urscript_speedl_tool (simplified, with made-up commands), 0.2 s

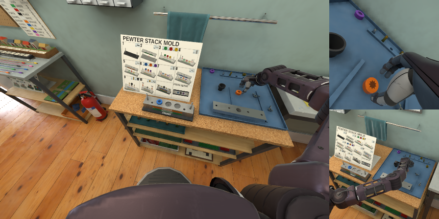R 460 464 472, 1 100 -1, 26 0 97, 40, tips 13 13 105, 20 65 105, 5 66 105, -8 34 56, -18 33 50. Base. Camera 509, 0 82 57, 100 0 0

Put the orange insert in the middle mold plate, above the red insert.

speedl(in_tool([-0.003, -0.001, 0.002, 0.00, 0.00, 0.00]), a=5)
rq_move(129)
set_thumb([0.000, 0.000, 0.000])
set_index([0.000, 0.000, 0.000])
set_middle([0.000, 0.000, 0.000])
set_ring([0.000, 0.000, 0.000])
set_little([0.000, 0.000, 0.000])
set_base([0.000, 0.000, 0.00])
